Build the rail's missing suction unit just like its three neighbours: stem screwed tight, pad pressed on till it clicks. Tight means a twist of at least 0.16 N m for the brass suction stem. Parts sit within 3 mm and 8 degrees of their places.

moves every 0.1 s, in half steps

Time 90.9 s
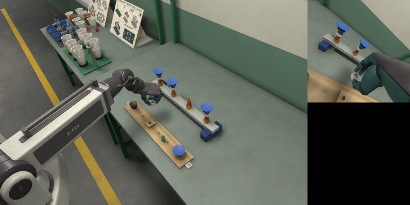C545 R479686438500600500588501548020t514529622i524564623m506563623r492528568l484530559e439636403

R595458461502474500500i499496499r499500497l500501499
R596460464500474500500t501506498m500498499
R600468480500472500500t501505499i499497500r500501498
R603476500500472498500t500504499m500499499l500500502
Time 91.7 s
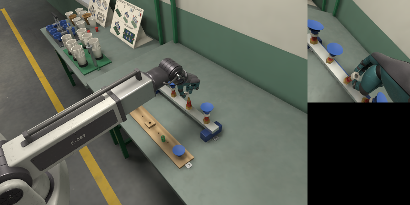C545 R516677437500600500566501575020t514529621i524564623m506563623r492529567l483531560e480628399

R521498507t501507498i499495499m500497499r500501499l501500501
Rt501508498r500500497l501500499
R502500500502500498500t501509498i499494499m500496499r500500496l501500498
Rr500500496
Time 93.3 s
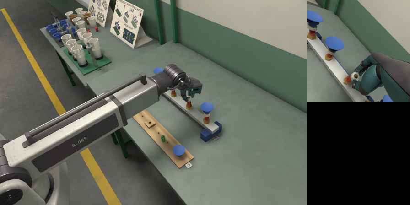C545 R518685438500600500565500576020t515528622i523564623m506563622r492529569l483531561e483634400

R502516500t500502500i500499500r500500503l500500504
R502512498t500501500r500501503l500500504
Rr499501503l500500504
hold
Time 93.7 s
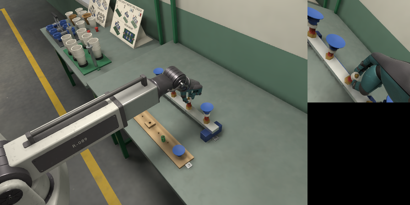C545 R518687438500600500565500576021t514528622i524564623m506563623r491530574l482531566e483636400

Rr500500502l500501503
hold
Rt500501500i500499500l500500501
R502500498500502502500t500501500i500501500r500500499l500499499
Rt500499500m500501500
Ri500501500
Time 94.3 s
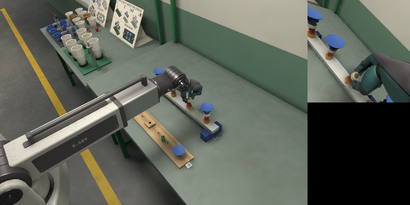C545 R518687438500600500565500576022t514527622i524565623m506564623r492530574l482531566e483636400

Rt500498500i500501500m500502500
Rt500498500i500502500m500502500
Rt500495500i500506500m500506500l500501501
Rt500492500i500510500m500510500r500500502l500501502
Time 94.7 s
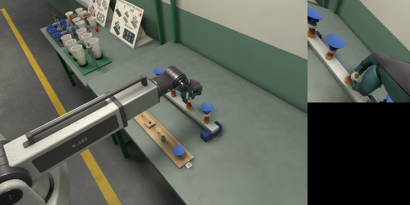C545 R518687438500600500565500576028t514525622i524568624m506567624r492530574l482531566e483636400

Rt501490500i500512500m500512500r499501503
R502498500t501489500i500511499m500511499l501501502
R502486500t501489500i500510499m500511499r500501502l501501503
R502468498t500489500i500510499m500511499
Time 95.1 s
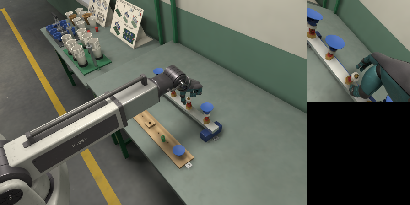C545 R518686438500600500565500576051t515514622i524580623m506579623r491531577l482532568e483635400

R492460487500496500500t500489500i500510499m500511500
R477462469500490500500t500490500i500509499m500510500
R458474450500482500500t500494500
R443494434500476500500t500498500
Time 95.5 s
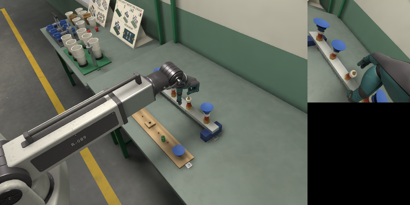C545 R513678432500600500559500580078t515500622i524593622m507593623r492532578l482532570e479629393

R445510424500472500500t500501500i500501500
R454520416500470502500
R469526410500470502500
R487532407500470502500
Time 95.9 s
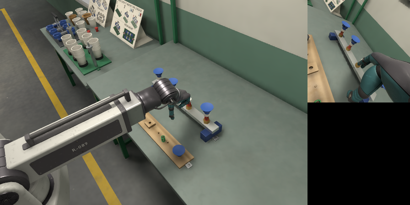C545 R502682414501600500541499591078t515501622i524594622m507594623r492532578l482532570e473632375

R499538405500470502500
R503540406498472502500
R504536412498474502500
R506532422498476502500
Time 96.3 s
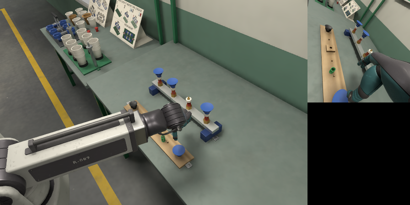C545 R502689394500600501520499598078t515501622i524594622m507594623r492532578l482532570e476638358

R505524441498482500500
R504518459498488500500
R504512475500492502500
hold
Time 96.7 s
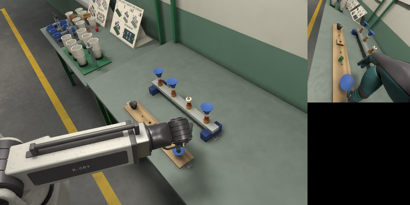C545 R502693385500600501510499599078t515501622i524594622m507594623r492532578l482532570e479641350

R502500498498500500500
hold
R502500500
R502510498
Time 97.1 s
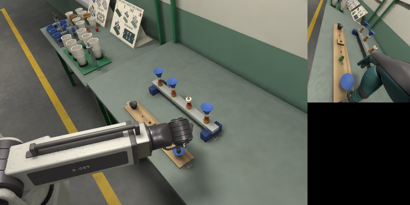C545 R502693384500600500510500600078t515501622i524594622m507594623r492532578l482532570e479641350

R500524498
R500532498
R498532498
R500524498
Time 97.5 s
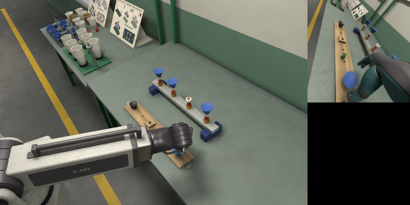C545 R501699384500600500510500600078t515501622i524594622m507594623r492532578l482532570e479646350

hold
R502502500
hold
hold
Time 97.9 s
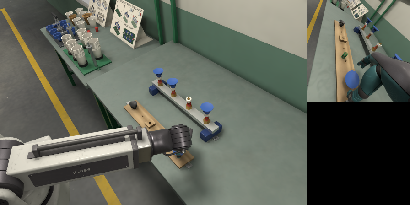C545 R501701384500600500510500599078t515501622i524594622m507594623r492532578l482532570e479647350

R502516500t500503500i500497501m500496500
R502534500t500507500i500493501m500493500
R500538500t500510500i500490501m500490500
R500532500t500510500i500489500m500489500
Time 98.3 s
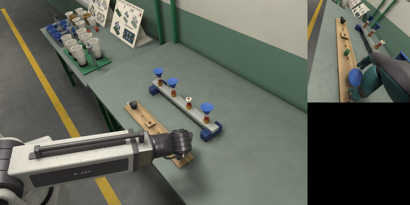C545 R501707384500600500510500599062t515509622i524585623m507586623r492532578l482532570e479652350

R502520500t500508500i500489500m500489500
R502510500t500506500i500489500m500489500
Rt500505500i500489500m500489500
Rt500506500i500490500m500489500
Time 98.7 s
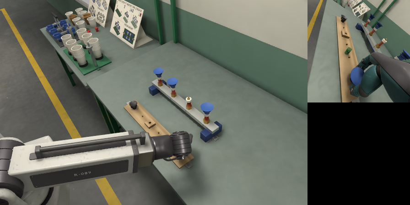C545 R501710384500600500510500600040t515516622i524572623m506572623r492532578l482532570e479654350

R502500500t500507500i500495500m500495500
Rt500497500i500499500m499500500
Rt501502499i499496499m500500499r500499499
Rt501507498i499494499m500497499r500499496l501500497
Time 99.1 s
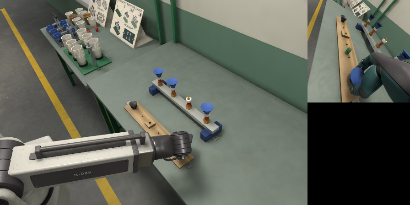C545 R501710384500600500510500600038t515516622i524570623m506569622r492531578l482532570e479654350

Rt501512498i499494499m500495499l501499496
R502498500t501510498m500496499r500499496
R502488500t501511498i499491499m500495499r500499496l501499496
R502474500i499490498r500499496l501500496
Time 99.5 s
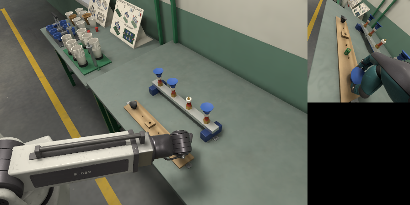C545 R501708384500600500510500599032t515520621i524570623m506564621r492530573l483531564e479653351

R502458500i499489498r500499496l501500496
R501448504r500499496l501500496
R502442526i499491499r500499496l501500496
R504440552r500499496
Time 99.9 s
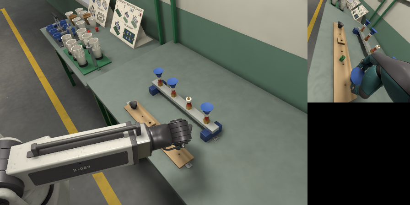C545 R501696388500600500510500599032t515519621i524569623m506563621r492529569l484531559e479644352

R506444574r500499496l500500497
R505452584r500500496
R506454588
R506454588
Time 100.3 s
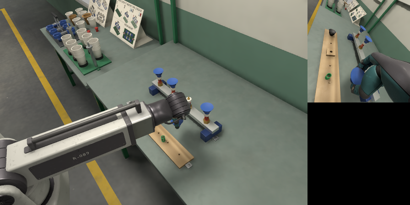C545 R502685407500600499510501599032t515519621i524569623m506563621r492529565l483531557e481635367

R508454588t503511499m500499500r500500497
R514458587
R530466588
R545478582
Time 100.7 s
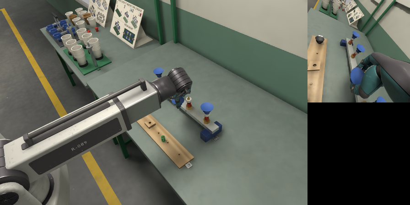C545 R507676427500600499510501600033t516518622i524570623m506563622r492528564l483531556e485628385

R553488568
R554496556
R542500538
R530500524
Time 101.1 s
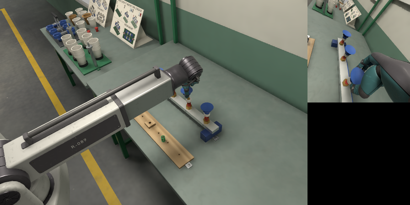C545 R517675438500600499510501600033t516518622i524570623m506563622r492528564l483531556e496626397

R516498512
R507498505
R504500499
hold
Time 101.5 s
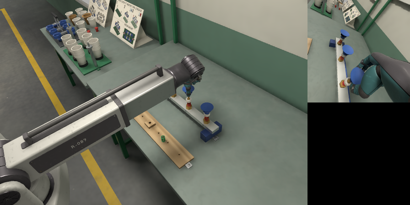C545 R518675439500600500510500600033t516518622i524570623m506563622r492528564l483531556e498626398

R502500498
hold
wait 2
R502508500
R500518500
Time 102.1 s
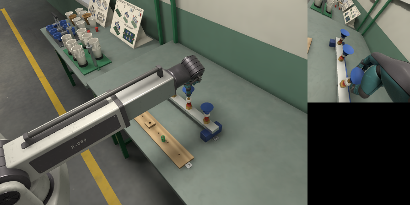C545 R518676439500600500510500599033t516518622i524570623m506563622r492528564l483531556e498627398

R500520500
R502516500
R502514500
R502512500
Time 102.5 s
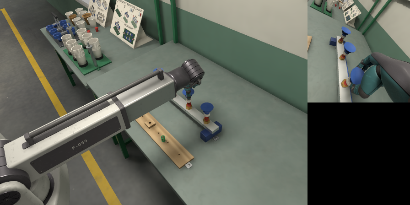C545 R518680440500600500510500599033t516518622i524570623m506563622r492528564l483531556e498630399

R502512500
R502510498
R502506498
hold
hold
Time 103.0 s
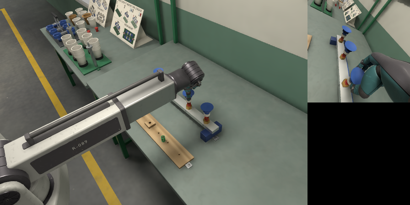C545 R518682440500600500510500599033t516518622i524569623m506563622r492528564l483531556e498632399

Rt501505499i499495499r500500499
Rt500501500i500501500m500501500r500500501
R502502498500502500500t500499500r499500500
Ri500501500r500500499
R501500496t500499500i500501500m500502500r500500499
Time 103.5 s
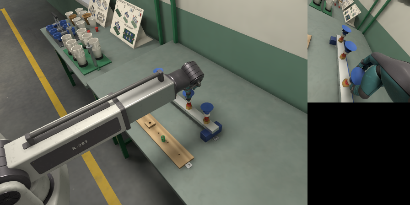C545 R518682440500600500511500599036t515517622i524571623m506564622r492528565l483531556e498632398

R501498492t500499500i500501500
R502496489t500495500i500505500m500506500r500500501
R503492491t500492500i499512499m500513501r499501506l499500505
R503486493t500490500i499516499m500517501l500499507
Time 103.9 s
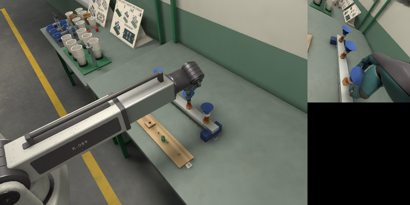C545 R518681438500600500511500599051t516511622i524579623m506573622r492529568l483531559e498631397

R501478496t500492500m500516501r499502510l499501507
R502472498i500505500l500501504
R502470498t500499500r500502506l500501503
R502474498t500502500i500498500l500501506
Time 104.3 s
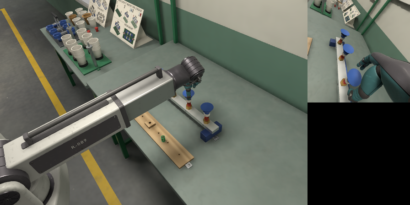C545 R518675438500600500511500599067t515505622i524588623m506586623r492531577l482531565e498627397

R502482500i500499500m500501500l500501506
R502490500t500503500
hold
R502500498
hold
Ri500497500m500498500
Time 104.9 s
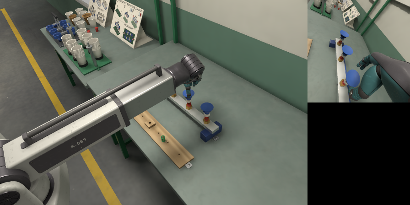C545 R518673438500600500511500599063t515508622i524587623m506586623r492531578l482532570e498625397

Rt500504500i500493500m500495500
Rt500507500i500490500m500491500
Rt500510500i500489500m500490500
Rt500509500i500489500m500489500
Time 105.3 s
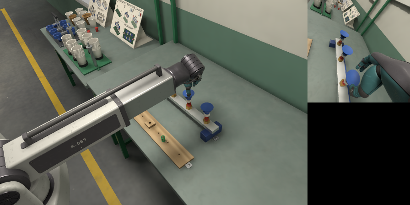C545 R518673438500600500511500599045t515516622i524575623m506577623r492531578l482532570e498625397

R502502498t500507500i500495500m500495500
Rt499505500i500496500m500495500
Rt499505500i500497500m500496500
Rt500499500i500501500m500499500
